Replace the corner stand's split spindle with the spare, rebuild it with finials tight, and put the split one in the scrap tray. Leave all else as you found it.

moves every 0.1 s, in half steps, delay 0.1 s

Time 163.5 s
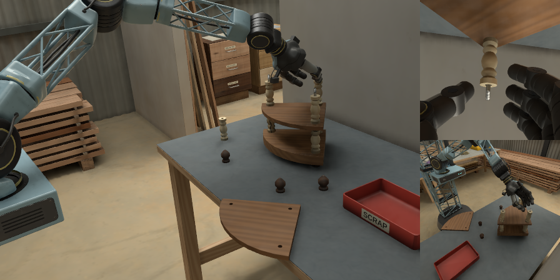C522 R574603618561567543443499582043t500466676i530532678m500532678r470532678e422525566

hold
hold
hold
hold
R515516507
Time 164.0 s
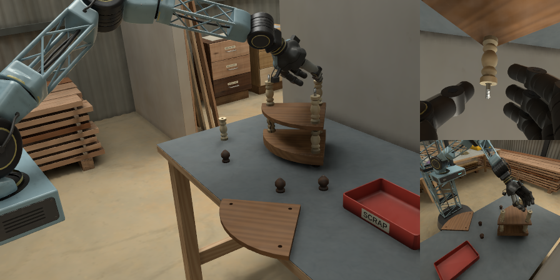C522 R574603618561567543443499582043t500466676i530532678m500532678r470532678e422525566

R527534513
R536544516
R530534517
R517518512
hold
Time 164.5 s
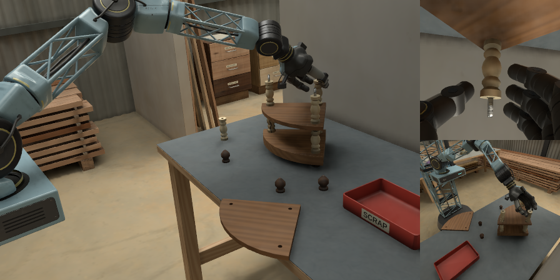C522 R580610621561567543443499582043t500466676i530532678m500532678r470532678e428533567

hold
Rt500503500i500498500m500498500r500497500
Rt500506500i500494500m500495500r500494500
Rt500509500i500491500m500491500r500491500
Rt500511500i500489500m500489500r500489500
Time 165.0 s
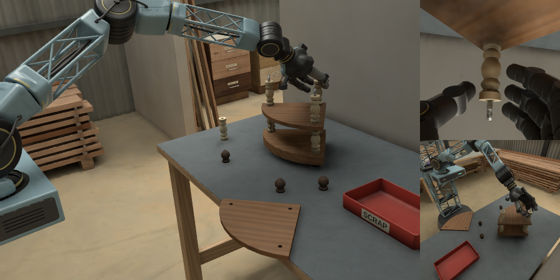C522 R580611622561567543443499582037t500469676i530528678m500529678r470528678e429534567

Rt500506500i500493500m500489500r500494500
Rt500501500i500494500m500499500r500494500
Rt500503499i500499500m500497499r500499500
Rt500506498i500499499m500496498r500498499
Rt500509497i500498499m500494498r500497499
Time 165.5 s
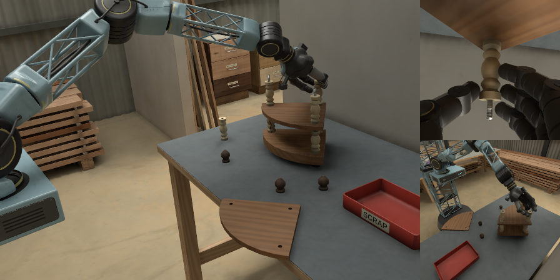C522 R580611622561567543443499582027t500474677i530519678m500524679r470519679e429534567

Rt500510497m500493498r500497499
Ri500498499r500497499
Rm500492497
Rm500491497
Rt500507498
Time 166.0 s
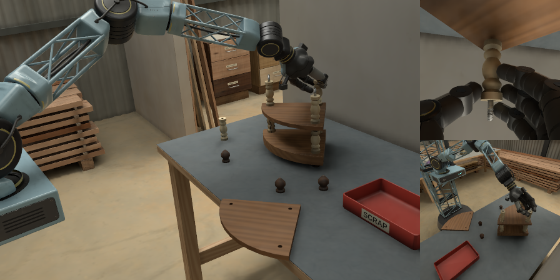C522 R581611621561567543443499582025t500477676i530517677m500525679r470516677e429534567

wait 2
R500474500
R500446500
R500410500
R500394500
R500384500
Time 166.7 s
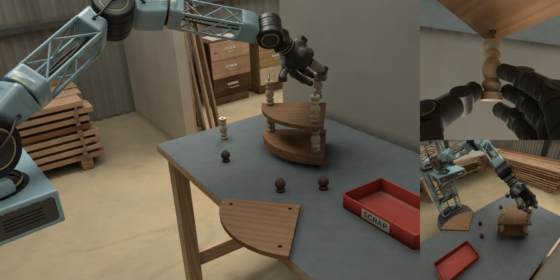C522 R580602621561567543443499582025t500477676i530517677m500525679r470515677e428531566

R498388500
R500412500
R500438500
R502470500
hold
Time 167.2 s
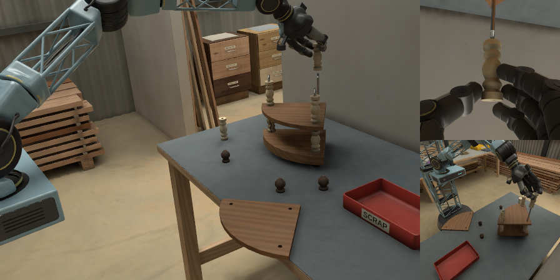C522 R580578621561567543443500582024t500478676i530517677m500525679r470515677e426525563

hold
hold
hold
R477506494502500500500
R451514489502498500500
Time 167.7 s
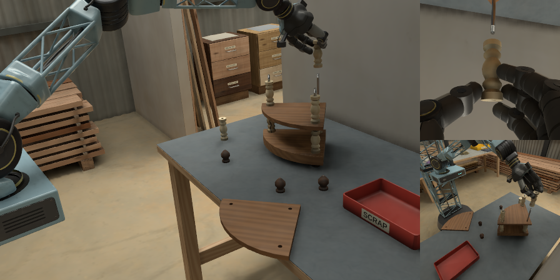C522 R580576621561567543443499582024t500478676i530517677m500525679r470515677e426524563

R418522482502496498500
R401530478500494498500
R389536475500494500500
R387538477500494500500
R387542479500494500500
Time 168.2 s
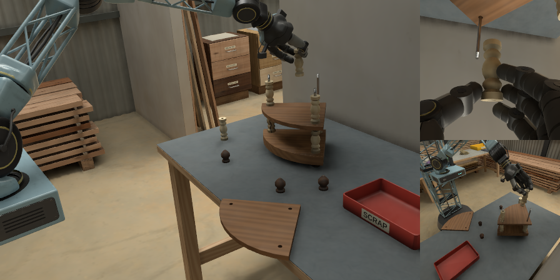C522 R564582618561565546440499580024t500478676i530517677m500525679r470515677e409509562

R392550483500492500500
R396560488502492502500
R403572494502492500500e452486503
R412582503500492500500e452510525
R417590512500492500500e456530541
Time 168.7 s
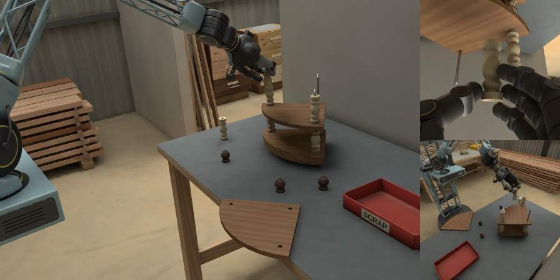C522 R534596614558563551435498576024t500478676i530517677m500525679r470515677e394497558

R430596519502494500500e463546552
R438602522502494500500e468562560
R444606526500492500500e470572563
R446606526500492500500
R450604525502494500500
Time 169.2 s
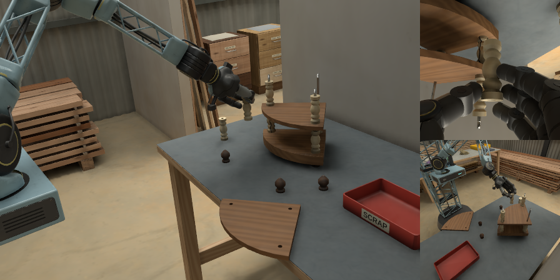C522 R518618619556563555431498572024t500478676i530517677m500525679r470515677e384510571

R456604525502494500500
R471594515502496500500
R486578505e494572537
R498554500e499554526
R500536500t500504499m500492498e502536516
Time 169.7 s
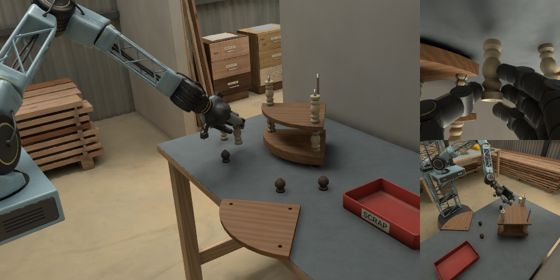C522 R507643624553562558428497569024t500478676i530517677m500525679r470515677e381529583

R500516498t500501499m500497499e503516508
R500506498t500499500m500501500e500506502
Ri500501500r500501500
Rt500499500i500502500m500501500r500502500
Rt500499500m500501500
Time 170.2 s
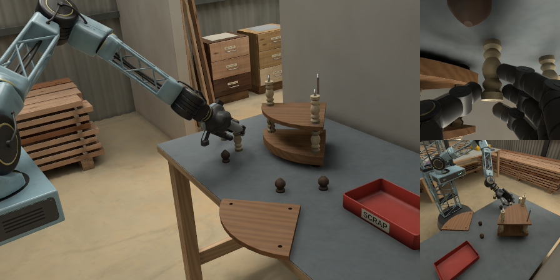C522 R507650624553562558428497569027t500477676i530517677m500527679r470515677e381534585

Rt500497500i500504500m500503500r500504500
Rt500493500i500508501m500505500r500509501
Rt500491500i500511501m500507499r500513501
Ri500510501m500504499r500511501
Rm500501499
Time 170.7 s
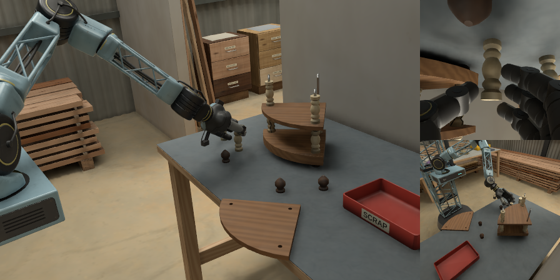C522 R507650624553562558428497569035t500472676i530523677m500531679r470522678e381534585

Rm500499500r500503500
Rm500498500
Ri500501500r500501500
hold
hold
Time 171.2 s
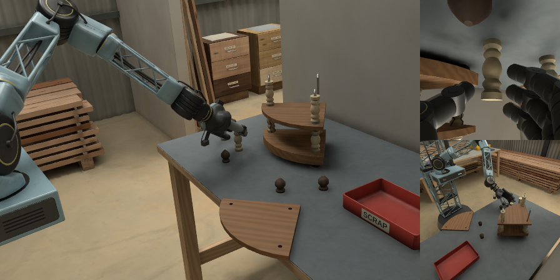C522 R507650624553562558428497569042t500467676i530531678m500532678r470531678e381534585

hold
R489482489
R478462480500496498500
R469446487497478490500
R470444503494456484500
R490442521493438489500e531488491
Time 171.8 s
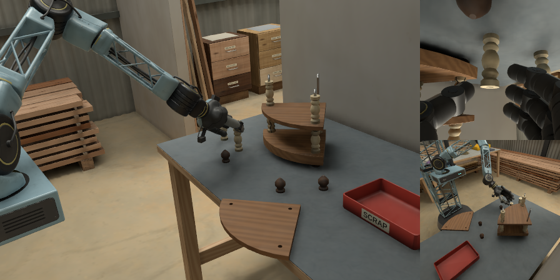C522 R503643622551561561424499565042t500467676i530531678m500532678r470531678e378529583

R509436529491430495500e567492487
R530422517487438507500e575500488
R538406500484452518500e572492481
R547396487478472522500e564482475
R557396488476488521500e557478472
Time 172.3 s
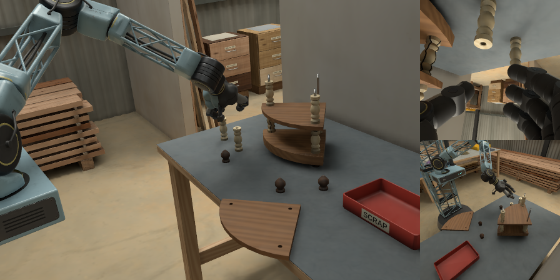C522 R504628626522565573403505524042t500467676i530531678m500532678r470531678e389527580

R568406497476512517500e535488484
R575424508477536510500
R576444516481552506500
R570464521484558502500
R567478521486560501500
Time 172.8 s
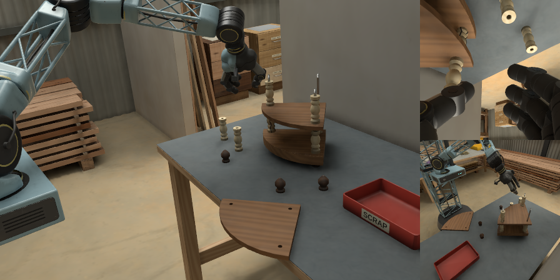C522 R521605625517581556407495535042t500467676i530531678m500532678r470531678e396525577

R557484522490558499500
R548488519492550499500
R534494515494536499500
R517498508498518500500
R506500501
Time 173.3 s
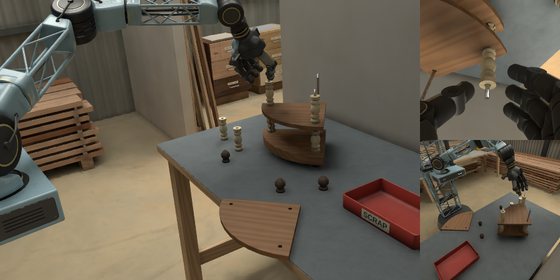C522 R535601629535586537429499570042t500467676i530531678m500532678r470531678e397536583

hold
hold
hold
hold
R505512506
